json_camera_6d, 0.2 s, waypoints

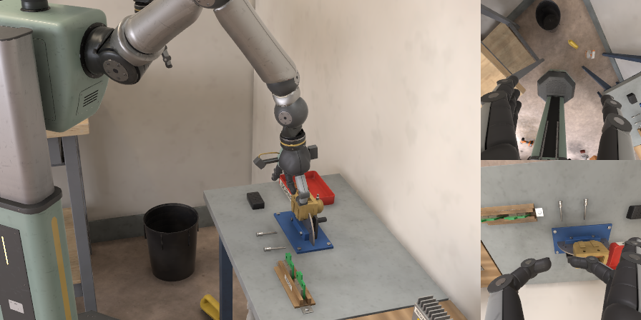R 137 92 1487, 10 87 49, -27 -45 85, 26, tips 0 -23 129, 23 100 132, 0 21 131, -23 100 132. L -291 -314 1907, -1 89 46, 92 19 -35, 126, tips 0 76 145, 23 -74 147, 0 -74 147, -23 -74 147. Base. Camera 912, 1 -89 -46
{"right": {"position": [0.137, 0.092, 1.487], "rotation": [-0.959, 0.214, -0.188, -0.268, -0.453, 0.850], "gripper": 0.026, "thumb": [0.000, -0.023, 0.129], "index": [0.023, 0.100, 0.132], "middle": [0.000, 0.021, 0.131], "ring": [-0.023, 0.100, 0.132]}, "left": {"position": [-0.291, -0.314, 1.907], "rotation": [0.399, -0.413, 0.819, 0.917, 0.192, -0.349], "gripper": 0.126, "thumb": [0.000, 0.076, 0.145], "index": [0.023, -0.074, 0.147], "middle": [0.000, -0.074, 0.147], "ring": [-0.023, -0.074, 0.147]}, "base": [0.000, 0.000, 0.000]}

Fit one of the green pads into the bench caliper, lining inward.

{"right": {"position": [0.126, 0.136, 1.441], "rotation": [-0.963, 0.164, -0.216, -0.268, -0.446, 0.854], "gripper": 0.026, "thumb": [0.000, -0.023, 0.129], "index": [0.023, 0.102, 0.130], "middle": [0.000, 0.021, 0.131], "ring": [-0.023, 0.102, 0.130]}, "left": {"position": [-0.291, -0.314, 1.907], "rotation": [0.399, -0.414, 0.818, 0.917, 0.192, -0.349], "gripper": 0.126, "thumb": [0.000, 0.076, 0.145], "index": [0.023, -0.074, 0.147], "middle": [0.000, -0.074, 0.147], "ring": [-0.023, -0.074, 0.147]}, "base": [0.000, 0.000, 0.000]}
